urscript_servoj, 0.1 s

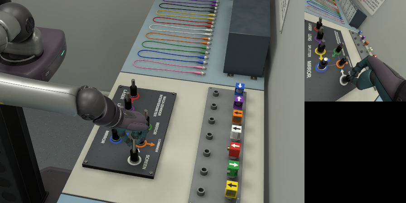R joints 90 81 74 110 -61 39 -42, 453 -148 95, 4 2 -100, 71 71 4, 3, tips 15 36 124, 23 52 125, 6 57 125, -10 42 56, -22 41 51. Torso joints 786. Base. Camera 679 -925 915, -16 75 -64, 98 22 0
servoj([1.5774, 1.4199, 1.2986, 1.9259, -1.0729, 0.6791, -0.7385])
rq_move(246)
set_thumb([0.015, 0.036, 0.124])
set_index([0.023, 0.052, 0.125])
set_middle([0.006, 0.057, 0.125])
set_ring([-0.010, 0.042, 0.056])
set_little([-0.022, 0.041, 0.051])
set_torso([0.786])
set_base([0.000, 0.000, 0.0000])

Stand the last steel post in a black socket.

servoj([1.5690, 1.4386, 1.2686, 1.9218, -1.0950, 0.6553, -0.7417])
rq_move(255)
set_thumb([0.016, 0.047, 0.120])
set_index([0.022, 0.048, 0.123])
set_middle([0.006, 0.050, 0.121])
set_ring([-0.011, 0.043, 0.056])
set_little([-0.022, 0.042, 0.051])
set_torso([0.784])
set_base([0.000, 0.000, 0.0001])
